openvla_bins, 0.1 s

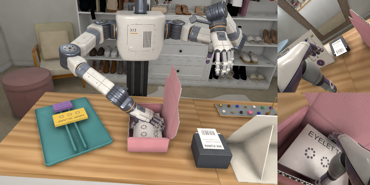R 36 164 923, 10 86 51, 99 -7 -7, 96, tips 14 -23 117, 21 120 115, 4 119 117, -13 119 115, -29 114 95. L 307 -107 829, -2 86 51, -8 -51 86, 96, tips 15 12 123, 21 -106 124, 4 -106 125, -13 -107 122, -28 -104 102. Base. Camera 629, 2 -86 -51

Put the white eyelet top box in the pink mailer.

128 127 128 128 130 125 255 128 132 130 128 127 128 128 127 128 128 128 128 128 128 128 128 128 128 128 128 128 255 128 128 128 128 128 128 128 128 128 128 128 128 128 128 128 128 128 128
